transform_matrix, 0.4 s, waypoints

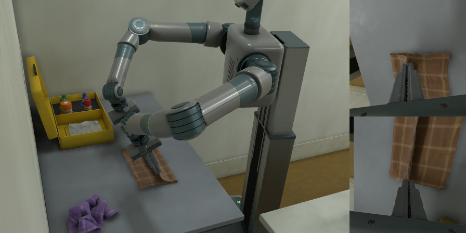R 531 -26 77, -38 -10 -92, 89 24 -39, 2. L 456 240 74, -38 -11 -92, 88 24 -40, 2. Base. Camera 572 1495 1045, -12 -86 -49, -99 12 4
right matrix: -0.259 0.889 -0.377 0.531 0.966 0.239 -0.101 -0.026 0.001 -0.390 -0.921 0.077; gripper: 0.002
left matrix: -0.266 0.885 -0.382 0.456 0.964 0.244 -0.107 0.240 -0.001 -0.397 -0.918 0.074; gripper: 0.002
base: 0.000 0.000 0.000

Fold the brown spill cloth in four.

right matrix: -0.256 0.861 -0.439 0.570 0.967 0.226 -0.120 -0.015 -0.005 -0.455 -0.891 0.046; gripper: 0.003
left matrix: -0.266 0.855 -0.444 0.494 0.964 0.237 -0.122 0.251 0.001 -0.461 -0.888 0.044; gripper: 0.003
